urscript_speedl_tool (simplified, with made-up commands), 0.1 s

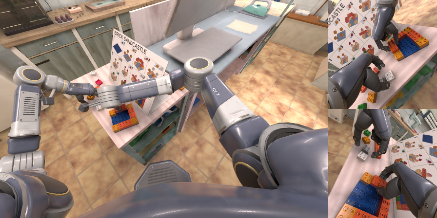R -237 493 325, 0 100 0, -42 0 91, 25, tips 15 27 124, 23 67 125, 6 67 125, -10 43 56, -22 42 51. L -363 476 344, 1 100 0, -87 1 -49, 49, tips 15 -15 125, 24 -79 125, 6 -79 126, -10 -41 66, -21 -39 59. Base. Camera 1388, 0 84 54, 100 0 0

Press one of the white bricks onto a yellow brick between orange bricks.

right: speedl(in_tool([0.003, 0.003, 0.003, 0.00, -0.01, 0.08]), a=5)
right: rq_move(228)
right: set_thumb([0.000, 0.000, 0.000])
right: set_index([0.000, 0.000, 0.000])
right: set_middle([0.000, 0.000, 0.000])
right: set_ring([0.000, 0.000, 0.000])
right: set_little([0.000, 0.000, 0.000])
left: speedl(in_tool([0.000, 0.000, 0.000, 0.00, 0.00, 0.00]), a=5)
left: rq_move(127)
left: set_thumb([0.000, 0.000, 0.000])
left: set_index([0.000, 0.000, 0.000])
left: set_middle([0.000, 0.000, 0.000])
left: set_ring([0.000, 0.000, 0.000])
left: set_little([0.000, 0.000, 0.000])
set_base([0.000, 0.000, 0.00])
